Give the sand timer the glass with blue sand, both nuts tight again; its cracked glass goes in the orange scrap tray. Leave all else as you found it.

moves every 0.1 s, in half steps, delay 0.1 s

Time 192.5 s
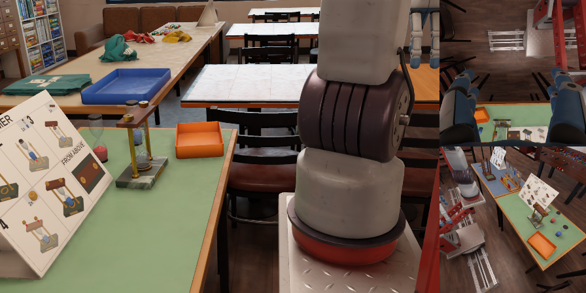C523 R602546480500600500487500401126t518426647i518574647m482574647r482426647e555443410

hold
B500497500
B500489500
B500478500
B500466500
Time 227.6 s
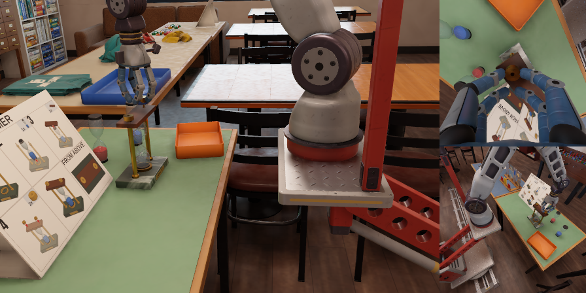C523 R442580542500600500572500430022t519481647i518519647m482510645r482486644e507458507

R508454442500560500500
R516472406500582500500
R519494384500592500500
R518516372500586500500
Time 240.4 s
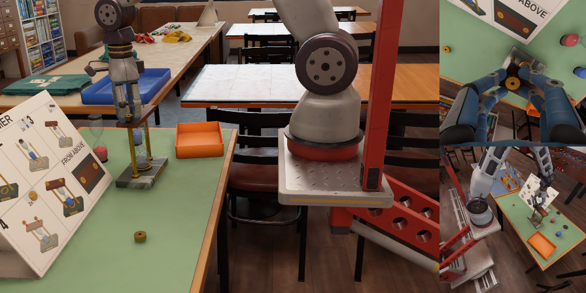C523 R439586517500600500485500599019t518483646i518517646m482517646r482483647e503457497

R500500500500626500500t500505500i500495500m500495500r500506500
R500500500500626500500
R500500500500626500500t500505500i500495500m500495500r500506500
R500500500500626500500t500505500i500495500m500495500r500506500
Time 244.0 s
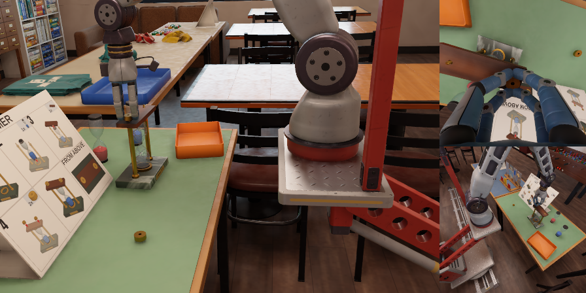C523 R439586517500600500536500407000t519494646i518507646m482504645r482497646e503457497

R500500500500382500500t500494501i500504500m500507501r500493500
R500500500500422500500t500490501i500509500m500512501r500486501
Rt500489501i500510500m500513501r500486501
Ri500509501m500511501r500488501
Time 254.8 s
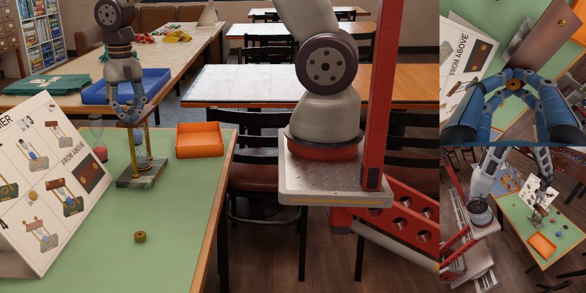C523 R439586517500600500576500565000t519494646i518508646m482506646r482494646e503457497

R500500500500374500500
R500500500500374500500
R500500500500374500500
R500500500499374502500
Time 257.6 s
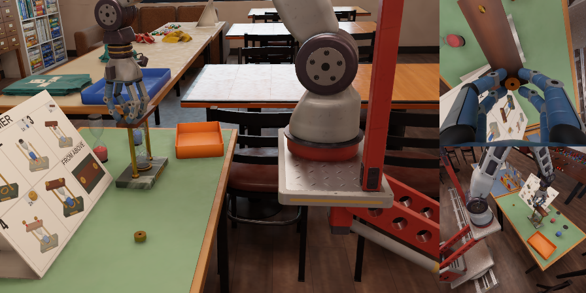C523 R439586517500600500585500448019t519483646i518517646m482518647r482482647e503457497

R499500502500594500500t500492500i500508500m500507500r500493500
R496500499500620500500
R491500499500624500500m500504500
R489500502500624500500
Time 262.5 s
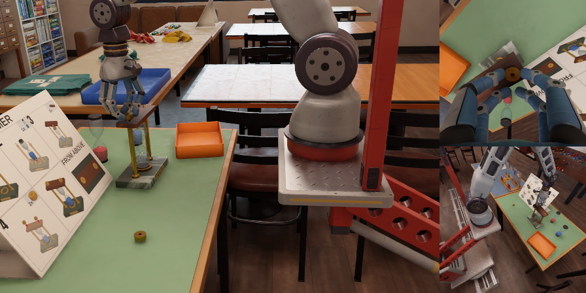C523 R435586519500600500451500413023t519481646i518520646m482511645r482490644e501459498

R496500481500374500500
R502500482500374500500
R505500482500376500500
R511500484500376500500
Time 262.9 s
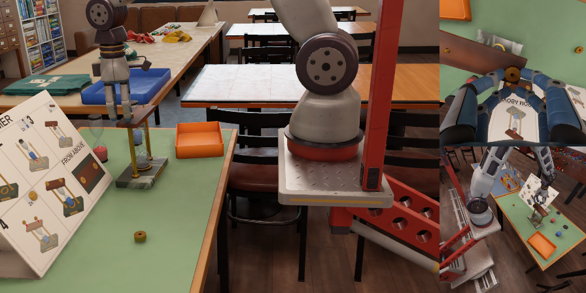C523 R435586515500600500537500407023t519481646i518520646m482511645r482490644e501458496

R513498487500384500500
R510492492500424500500
R505488496
R500490500498494499500
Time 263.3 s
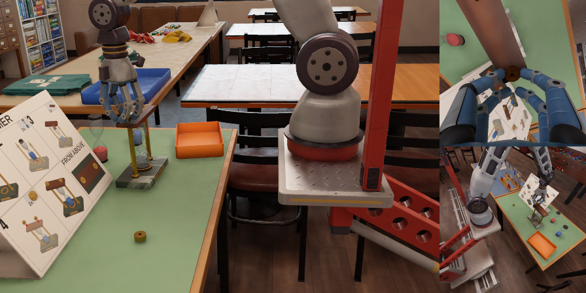C523 R437585513500600501586500449023t519481646i518519646m482511645r482490644e503457495

hold
hold
hold
R501482496500504500500
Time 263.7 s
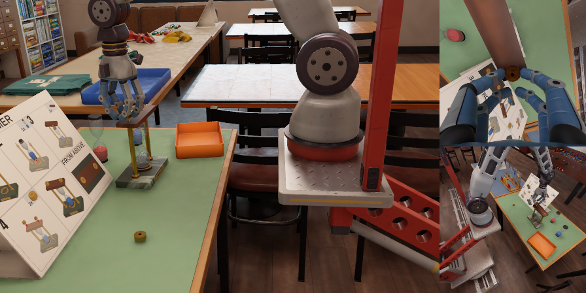C523 R437584513500600500587500450023t519481646i518519646m482511645r482490644e503457495

R500468486500512500500
R495482455502532501500
R489516424500550500500
R487548402500554500500
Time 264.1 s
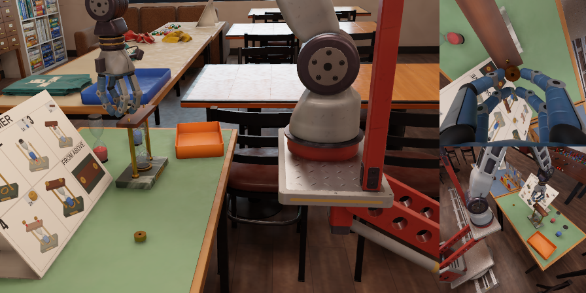C523 R436582505500600500575500433023t519481646i518519646m482511645r482490644e504456491

R489566393500548500500
R488578390500542500500
R489582396500538500500
R490590401499536502500
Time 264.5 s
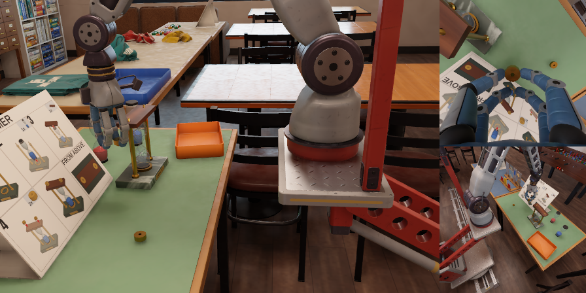C523 R433597483501600501550500413023t519481646i518519646m482511645r482490644e494462481

R492594405499536502500
R493600415497538501500
R494600428497538501500
R495592451500532500500
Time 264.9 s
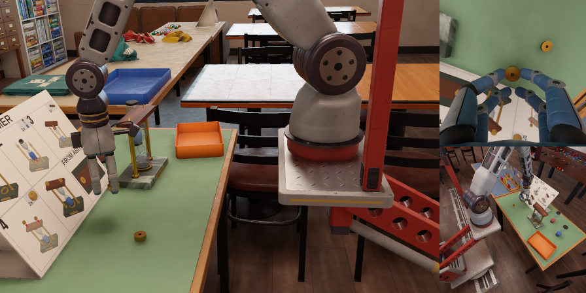C523 R432617465500600500526500403023t519481646i518519646m482511645r482490644e481474471

R497578469500522500500
R499560487
R501546496499504502500
R500534500
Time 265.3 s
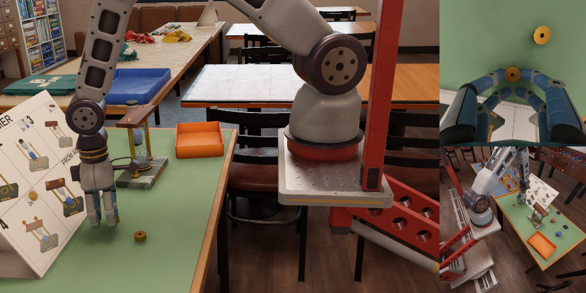C523 R432631461500600500515500401023t519481646i518519646m482511645r482490644e473483467

R500526500
R500514500
hold
hold
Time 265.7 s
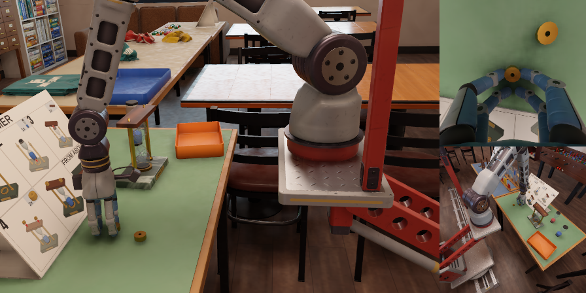C523 R432634461500600500515500401025t519480646i518520646m482512645r482489644e471486467

Rt500502500i500497499
R500500500t500501500i500500501
Rt500499500i500501500m500501500r500499500
hold
Rt500499500i500501500m500502500r500498500
Rt500499500i500501500m500502500r500498500
Rt500497500i500503500m500503500r500497500
Rt500498500i500502500m500501500r500499500
Rt500497500i500504500m500503500r500497500
hold
Ri500502500
R500496500
R500478500t500496500i500504500m500509501r500491501
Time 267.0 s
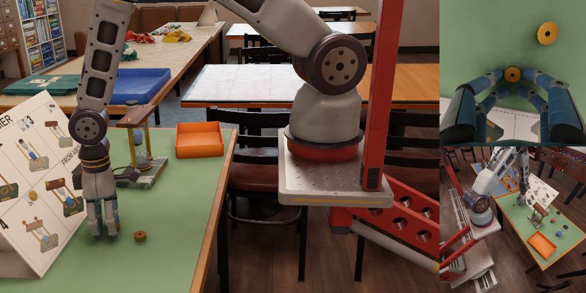C523 R432634461500600500515500401033t519476646i518524646m482516645r482485645e471486467

R499456502t500492500i500508500m500514501r500485501
R501426506500506500500t500489500i500511500m500516501r500483501
R501404513500514500500t500488500i500512500m500515501r500484501
R504386529500534500500t500488500i500512500m500514501r500486501
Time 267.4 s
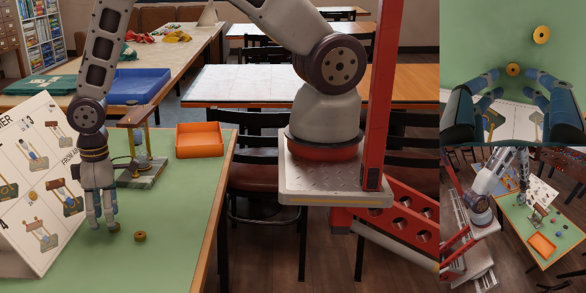C523 R432623462500600500513500401051t519466646i518533646m482530646r482470646e479476469

R504384547500552500500i500510500m500511500r500489500
R508388566500564500500i500505500m500507500r500493500
R511396580499570497500t500499500
R515408595499572497500
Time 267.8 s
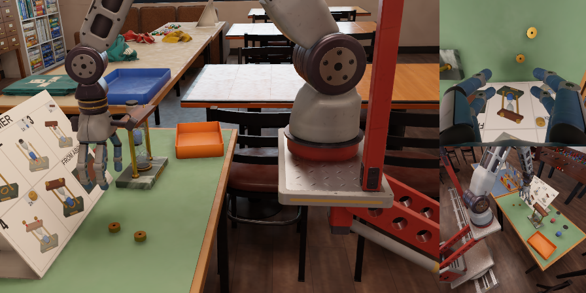C523 R433600472499600500475500403071t519457646i518543646m482542646r482458646e494462477

R515420602501572498500
R518432612501574498500
R516442618500574500500
R517452623500576500500
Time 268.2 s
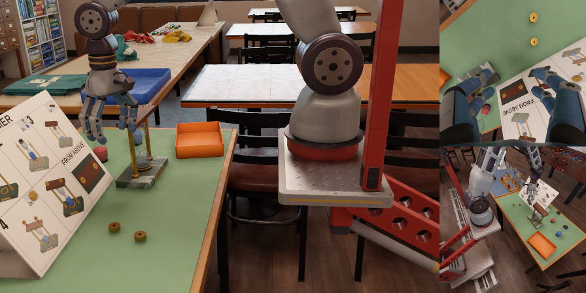C523 R436583494500600499430500429070t519457646i518543646m482543646r482457646e505455488

R518462626501580498500
R519476627501590498500
R519490620501594498500
R516508593503580499500
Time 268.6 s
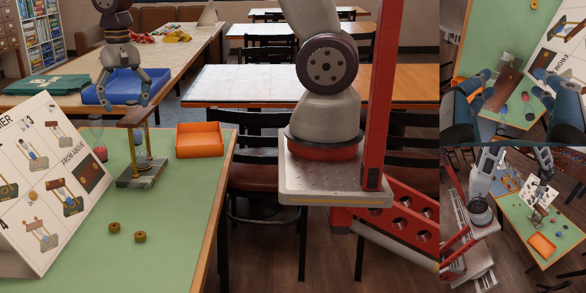C523 R440576520500600499402500482070t519457646i518543646m482543646r482457646e509454498

R509520562503560499500
R504518529502534501500
R502508511
hold
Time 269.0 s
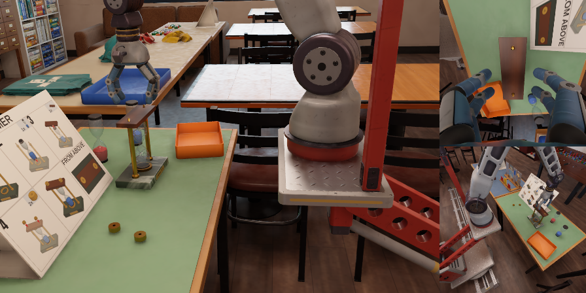C523 R442579531499600500402500519070t519457646i518543646m482543646r482457646e508455502

hold
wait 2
R499500497
hold
hold
